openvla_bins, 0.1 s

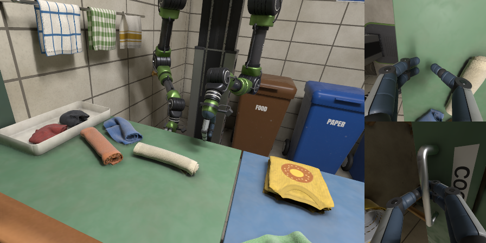R -97 128 1083, -34 83 -44, -15 -51 -85, 0, tips 0 -4 143, 12 1 145, -12 2 144. L 98 55 836, -8 90 43, -36 38 -85, 22, tips 0 20 146, 12 -19 147, -12 -19 146. Base. Camera 1273, 8 -90 -43

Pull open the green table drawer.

130 127 133 130 129 127 0 128 128 128 128 128 128 128 128 128 128 128 128 128 128 128 44 128 128 128 128 128 128 128 128 128 128 128 128
